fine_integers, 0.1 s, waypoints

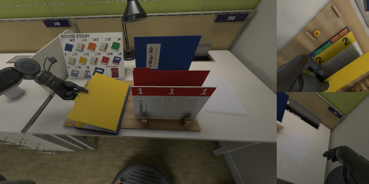R 369 -478 384, 0 0 -100, 100 0 0, 96, tips 15 -12 123, 21 106 124, 4 106 125, -13 107 122, -28 104 102. L 423 366 121, 13 -96 -25, 0 -25 97, 0, tips 15 -39 124, 24 -51 125, 7 -51 124, -10 -43 56, -22 -42 51. Base. Head 13 40. Camera 163 18 498, 62 17 -76, 22 -98 -4
36919,-47794,38444,-22219,-22206,-53,9600,1494,-1204,12306,2112,10565,12424,394,10633,12532,-1255,10668,12163,-2816,10436,10223,42298,36562,12100,18218,882,1176,0,1538,-3932,12395,2358,-5120,12517,729,-5070,12391,-997,-4304,5556,-2186,-4167,5115,0,0,0,2224,6935

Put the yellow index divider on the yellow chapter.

37001,-47838,38398,-22203,-22198,11,9600,1492,-1200,12307,2112,10562,12425,393,10631,12533,-1256,10666,12164,-2816,10434,10224,42376,36904,11912,18116,892,1183,0,1726,-5817,11601,2187,-4467,12261,573,-4280,11980,-1013,-4288,5551,-2118,-4072,5193,45,-64,9,2239,6941
